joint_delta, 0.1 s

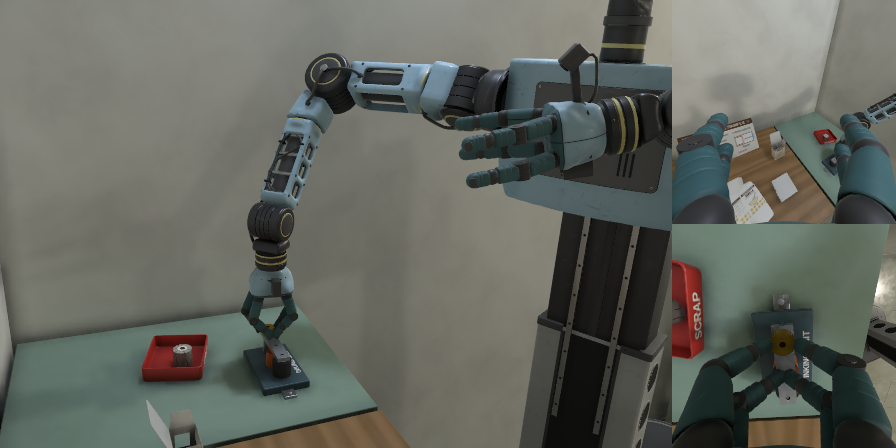R joints -60 103 8 98 90 -37 -135, 326 -479 77, 0 0 -100, -88 48 0, 19, tips 19 -19 130, 19 17 131, -19 6 127, -19 -5 127. L joints 38 33 -33 138 -130 59 -72, 439 -23 512, 54 -81 -22, -83 -56 3, 112, tips 19 66 131, 19 -66 131, -19 -66 131, -19 66 131. Torso joints 844. Camera 1020 292 620, -72 -63 -30, -67 74 4

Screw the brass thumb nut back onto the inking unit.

R475514521472540505823484t500519492i500470484m500481488r500519488 L500500500501499500501500
